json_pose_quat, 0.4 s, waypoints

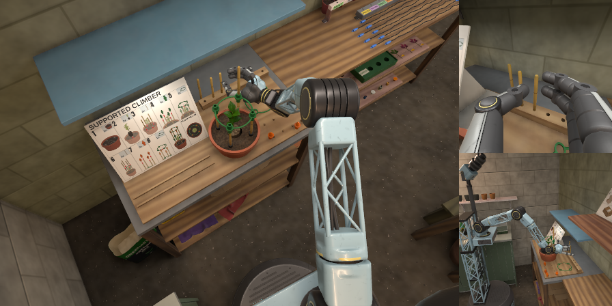R 983 -160 1018, 88 43 -20, 44 -90 0, 22, tips 0 -24 176, 30 21 178, 0 21 178, -30 124 157. Base. Camera 209 182 2051, 40 -16 -90, -44 -90 -3
{"arm": {"position": [0.983, -0.160, 1.018], "rotation": [0.142, -0.755, -0.172, -0.616], "gripper": 0.022, "thumb": [0.000, -0.024, 0.176], "index": [0.030, 0.021, 0.178], "middle": [0.000, 0.021, 0.178], "ring": [-0.030, 0.124, 0.157]}, "base": [0.000, 0.000, 0.000]}

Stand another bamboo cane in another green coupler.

{"arm": {"position": [1.023, -0.142, 1.008], "rotation": [0.144, -0.755, -0.173, -0.616], "gripper": 0.023, "thumb": [0.000, -0.025, 0.176], "ring": [-0.030, 0.125, 0.156]}}
